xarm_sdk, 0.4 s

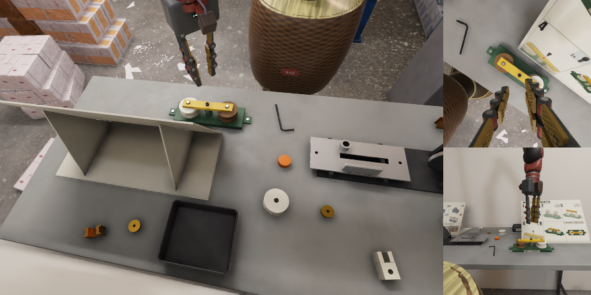R 467 -196 168, -1 0 -100, 70 -71 -1, 30. Camera 865 0 567, -46 -20 -87, -29 96 -7
arm.set_servo_cartesian([467.5, -195.5, 167.8, -179.6, 0.3, 44.7])
arm.set_gripper_position(194)

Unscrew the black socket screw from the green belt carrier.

arm.set_servo_cartesian([469.9, -195.5, 137.4, -179.8, 0.7, 5.4])
arm.set_gripper_position(130)
